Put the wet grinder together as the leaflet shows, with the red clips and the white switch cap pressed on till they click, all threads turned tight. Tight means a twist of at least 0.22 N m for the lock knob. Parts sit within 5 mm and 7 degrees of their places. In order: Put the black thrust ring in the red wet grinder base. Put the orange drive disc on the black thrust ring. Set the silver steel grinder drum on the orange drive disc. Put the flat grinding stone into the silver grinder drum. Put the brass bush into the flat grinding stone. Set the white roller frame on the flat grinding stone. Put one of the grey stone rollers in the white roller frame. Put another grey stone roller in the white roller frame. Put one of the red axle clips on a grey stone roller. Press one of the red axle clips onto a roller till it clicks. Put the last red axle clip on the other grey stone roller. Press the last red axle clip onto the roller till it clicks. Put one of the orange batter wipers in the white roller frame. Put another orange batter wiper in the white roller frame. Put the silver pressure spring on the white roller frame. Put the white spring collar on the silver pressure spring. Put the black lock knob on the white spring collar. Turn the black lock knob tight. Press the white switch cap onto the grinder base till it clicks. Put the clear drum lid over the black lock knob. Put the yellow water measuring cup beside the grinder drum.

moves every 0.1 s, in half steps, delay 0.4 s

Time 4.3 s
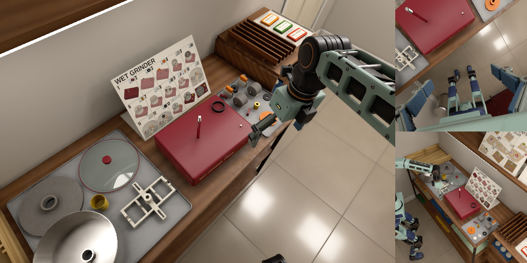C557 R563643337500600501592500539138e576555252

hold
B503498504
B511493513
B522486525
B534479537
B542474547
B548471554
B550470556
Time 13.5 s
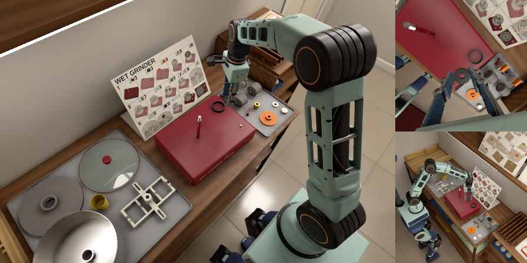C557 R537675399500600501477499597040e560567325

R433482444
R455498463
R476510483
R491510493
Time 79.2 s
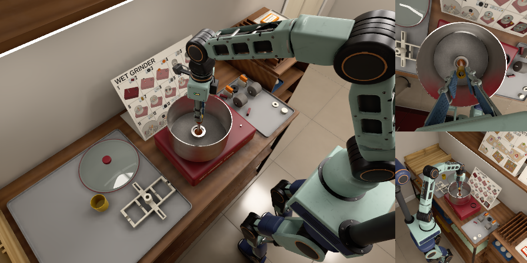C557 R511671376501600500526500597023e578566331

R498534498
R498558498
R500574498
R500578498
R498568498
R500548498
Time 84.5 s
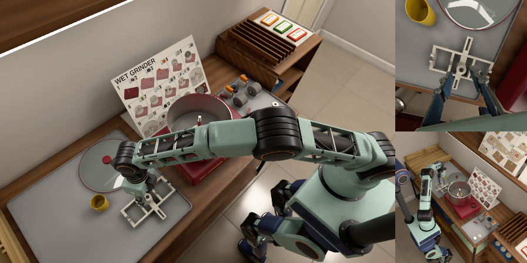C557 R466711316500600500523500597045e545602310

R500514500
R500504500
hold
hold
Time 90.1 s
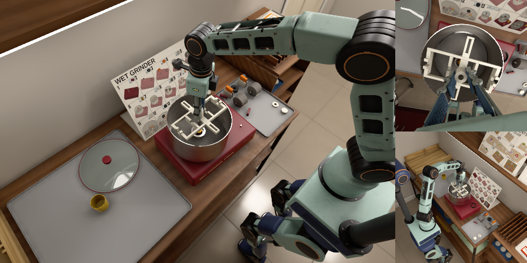C557 R511667375502600499530500595026e578566331

R502502500
R500502502
R499502504
hold
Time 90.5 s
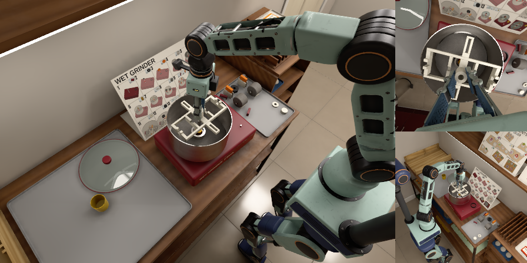C557 R511667375502600500530500595026e579565331

R498502502
R498502500
R500502498
hold
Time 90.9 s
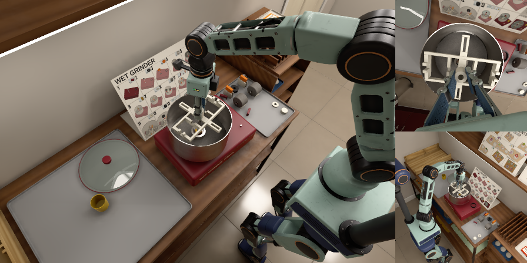C557 R512667375502600499530500595025e579566331

hold
hold
R500508500
R500520500
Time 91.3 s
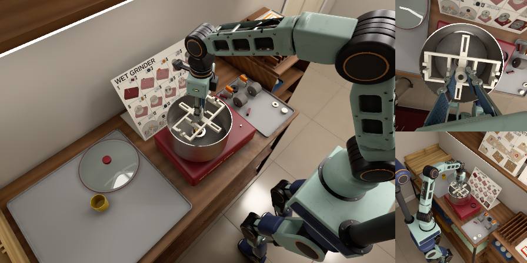C557 R512668376502600500530500595025e578566331

R500526500
R500524500
R500514500
hold
hold
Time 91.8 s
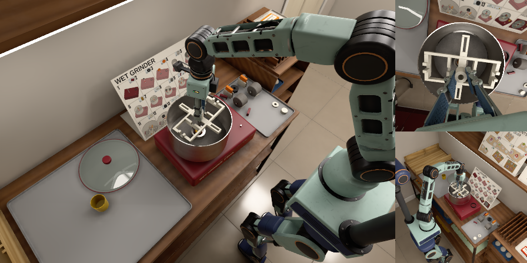C557 R512670376502600500530500595025e578566331

hold
R498508500
R498520500
R498540500
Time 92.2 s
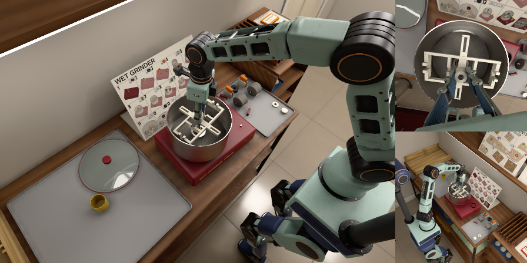C557 R512673376502600499530500595025e577567332

R498554500
R498552500
R498540498
R498528498
R498518500
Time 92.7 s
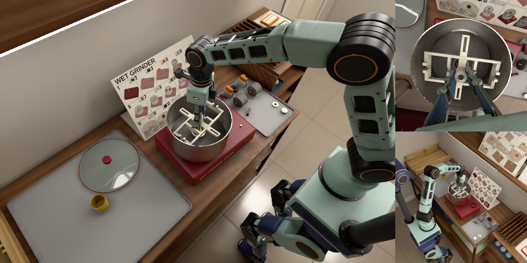C557 R512678376502600499530500595025e575568332

R498510500
hold
hold
hold
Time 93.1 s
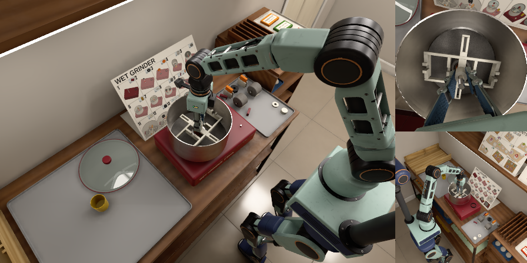C557 R512687376502600499530500595025e571571334

R498498500500508500500
R500498500500518500500
R500498500500522500500
R500500500500520500500
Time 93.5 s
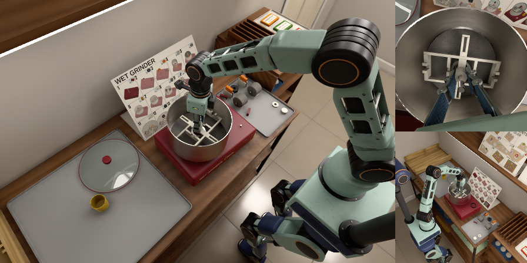C557 R512688376502600499530500595025e571571334

R500500500500512500500
hold
hold
R500500500500500500514
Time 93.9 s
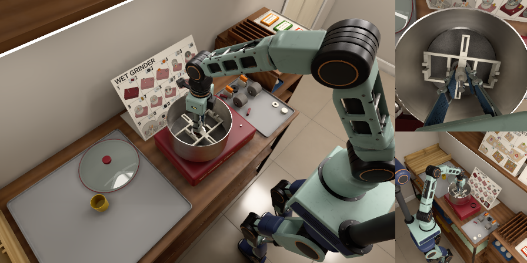C557 R512688376502600499541500591025e571572333

hold
hold
R500500500
hold
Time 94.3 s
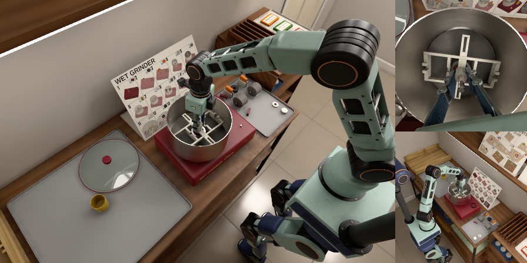C557 R512689376502600499545500589026e570572333

hold
R500484500
R500462500
R500432500
R502412502
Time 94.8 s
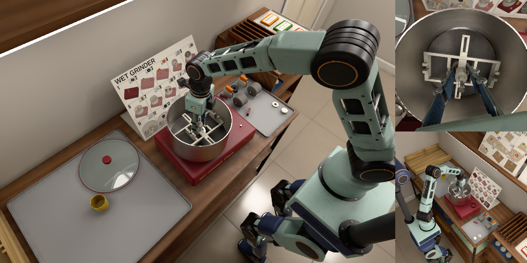C557 R512688376502600499545500589040e570572333

R507414509
R515430520500502500504e523484495
R533460541500504498500
R548486559500506500507
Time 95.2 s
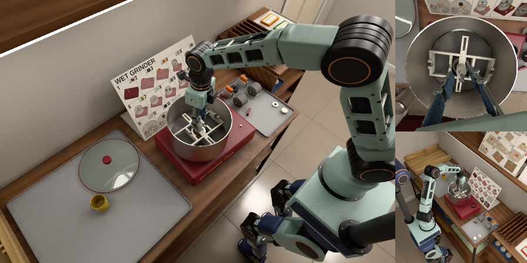C557 R512678376501600499545500589040e574569332

R566502580500512500500
R574508591500514500504
R579516598500516500500
R578526594500518500504
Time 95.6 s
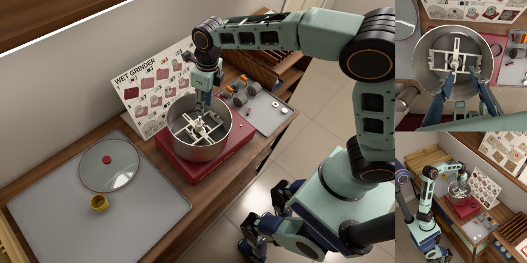C557 R517665382502600499546500589045e580565331

R574544589502518500500
R569560584502516500503
R564574580502514500500
R560582575502512500500e478536554
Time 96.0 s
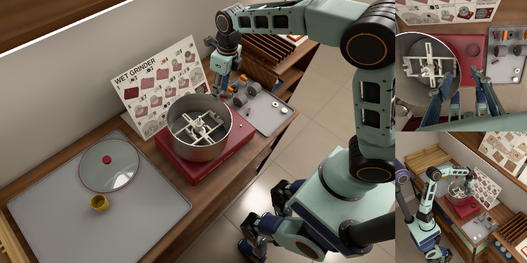C557 R533668402501600499556500583054e583564339

R559588571502512500500e478540559
R557584569502512500500e485542563
R557582569502510500500
R550576562502506500500
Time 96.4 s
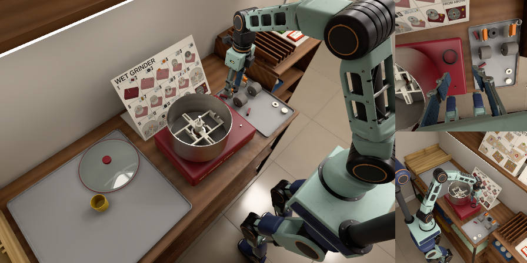C557 R548682420500600499565500576059e582569350

R536556543502504500500
R521532525
R509514511
hold
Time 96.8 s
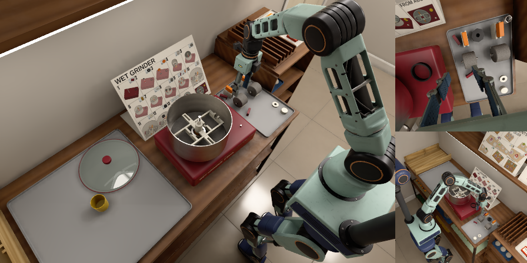C557 R560700435501600499571500571059e578579364

hold
hold
hold
R500510500
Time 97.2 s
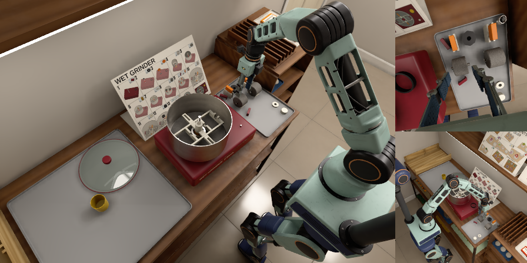C557 R565707440500600500572500570059e578584371

R500522500
R498534500
R498540500
R500534500
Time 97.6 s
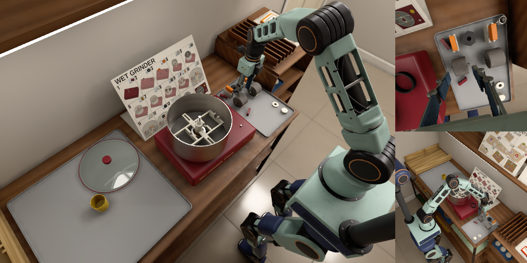C557 R564707440500600500572500570059e578584371

R502526500
hold
R500504500
hold
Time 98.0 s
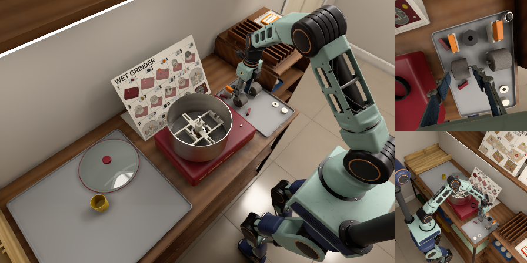C557 R564714440501600500572500570059e577587374

hold
R500500500500500500475
hold
hold
hold
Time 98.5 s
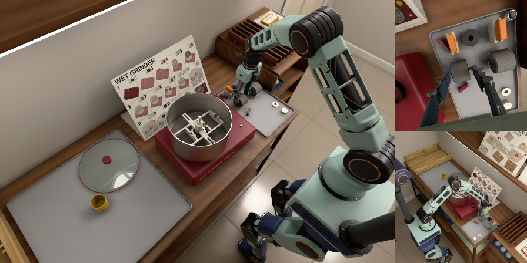C557 R564716440500600500572500570059e577589375

hold
hold
hold
hold
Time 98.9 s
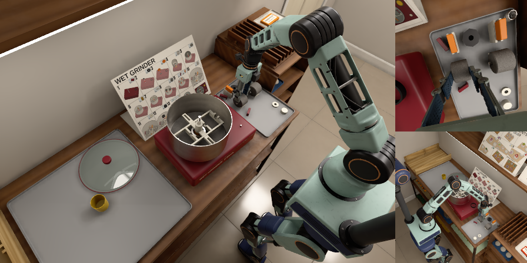C557 R564716440500600500572500570045e577589375

R500484500
R500464498
R493432493
R486404484
R471394464498502500500e504448440
R459396448498502498500
R448402438497502495500
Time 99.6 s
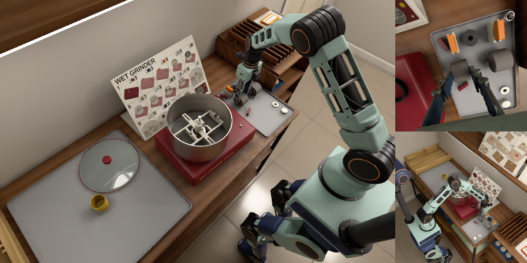C557 R564713440501600500572500570044e577587374

R448404436497502495500
R450404436494502497500
R450404436494502497500
R446404436495502495500
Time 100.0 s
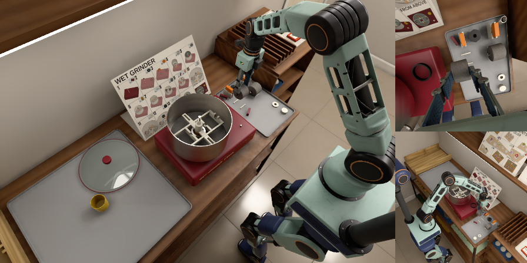C557 R559692433501600500572500569044e579576361

R445408432495502495500
R438424423495502495500
R433444416493504495500
R431472414493504495500
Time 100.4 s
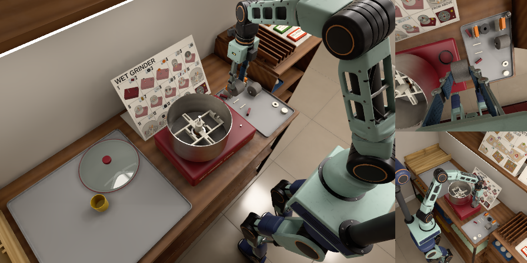C557 R548672419503600496574500568044e582568349

R433494418494502497500e476508470
R450518436496500497500
R468540457
R485568480
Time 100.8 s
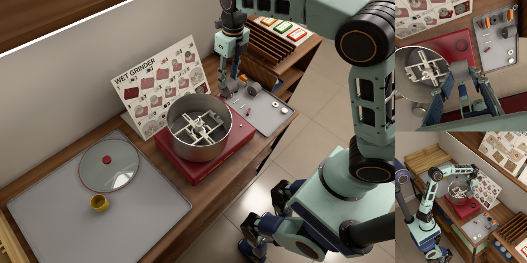C557 R535656403507599493575499566044e582565341

R495582493
R498572498
R500546500
R502518500
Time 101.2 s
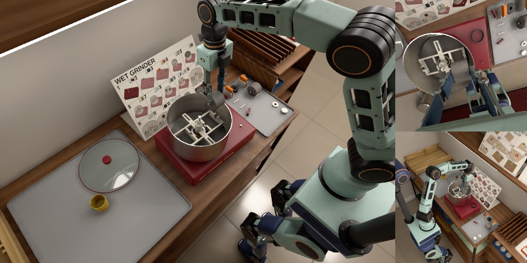C557 R524659388509599490575499566044e577567336

hold
hold
hold
R500508502
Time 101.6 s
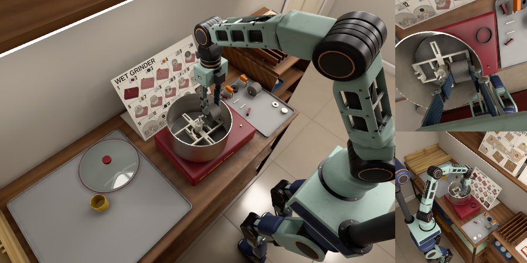C557 R523674388509599490575500566044e573571337

R500518502500502500500
R500532500
R500538500
R500536500
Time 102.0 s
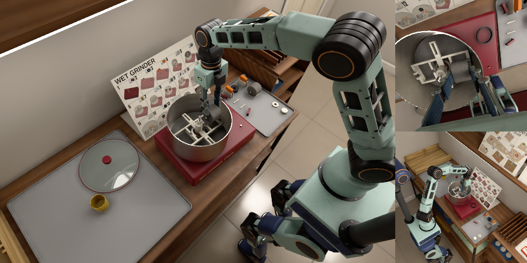C557 R523675388509599490575500566044e573571337

R500530500
R500522500
R500516500
R502508500
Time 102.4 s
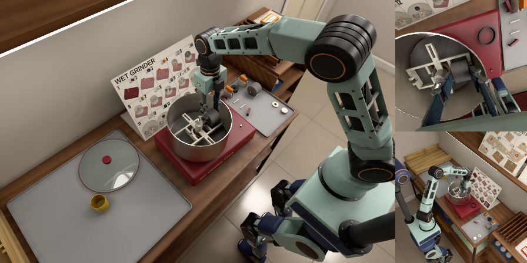C557 R523682388509599490576500565044e571573338

R502502500
hold
hold
R500500500500500500510
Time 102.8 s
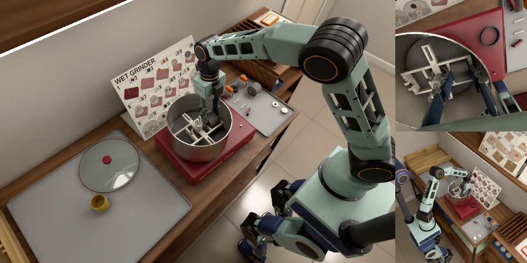C557 R523688388509599490576500565044e568575339

hold
hold
hold
hold
hold
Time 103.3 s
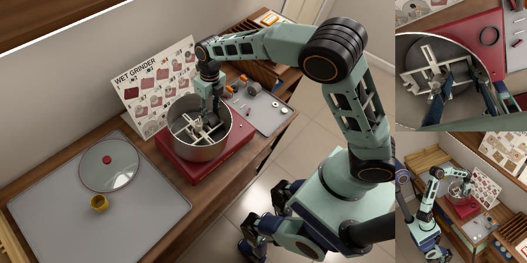C557 R523688388509599490576500565045e568575340

R500484500
R500464500
R500434500
R503414505
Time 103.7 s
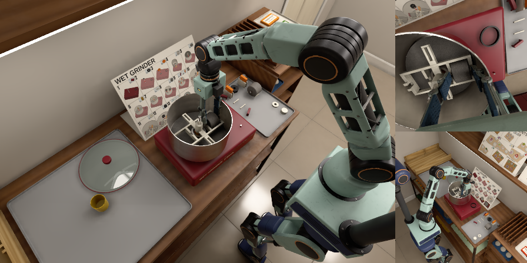C557 R523688388509599490576500565055e568575340

R516418518
R531442537500498500500e522486503
R554472564
R571494583502498502503
